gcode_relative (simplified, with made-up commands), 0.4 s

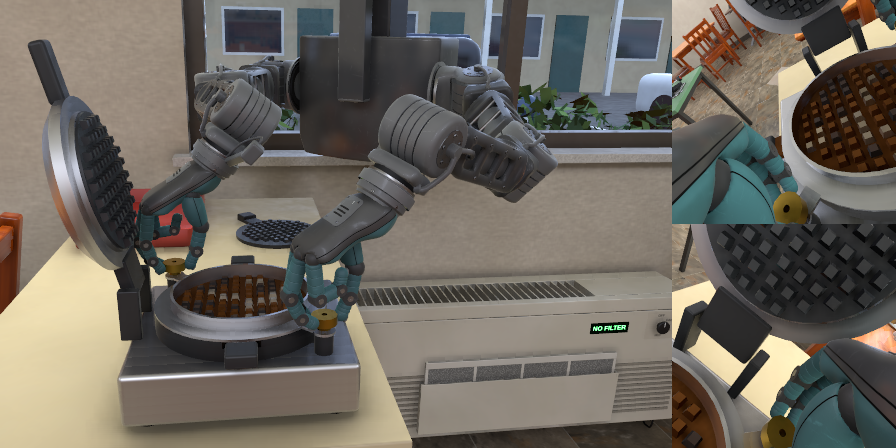R 695 15 967, 0 0 -100, 67 -74 0, 24, tips 16 27 124, 23 66 125, 6 66 125, -10 40 65. L 740 272 969, 0 0 -100, -78 62 0, 23, tips 14 -28 124, 24 -66 125, 6 -66 125, -10 -40 64. Base. Camera 1285 556 1261, -85 -43 -29, -45 89 2

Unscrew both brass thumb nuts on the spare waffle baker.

T1 G91 G1 X0.8 Y0.2 Z-0.8 A-0.1 B0.0 C33.3 S7.0
T1 M100 (thumb) 0.5 6.3 -2.6
T1 M100 (index) -0.2 -4.5 -1.4
T1 M100 (middle) 0.0 -4.3 -1.7
T1 M100 (ring) 0.0 0.1 -2.4
T2 G91 G1 X-0.1 Y1.0 Z0.2 A0.5 B0.3 C33.0 S7.2
T2 M100 (thumb) 0.9 -3.6 -2.1
T2 M100 (index) -0.4 3.2 -1.1
T2 M100 (middle) 0.1 3.3 -1.5
T2 M100 (ring) 0.0 0.0 -2.5
